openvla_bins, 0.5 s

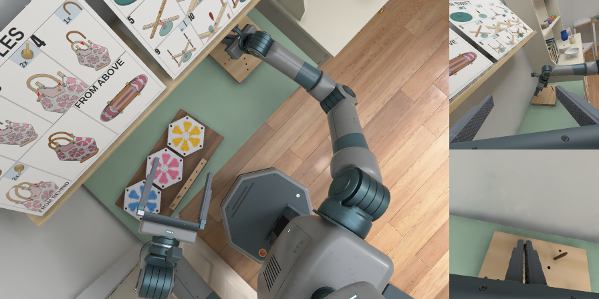R -2 -445 1167, -47 -37 80, 65 -76 3, 4. L -103 53 722, 19 -92 34, 93 28 25, 128. Camera 1201, -1 -5 -100

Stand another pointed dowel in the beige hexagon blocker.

129 128 127 128 128 128 57 128 128 128 128 128 128 255
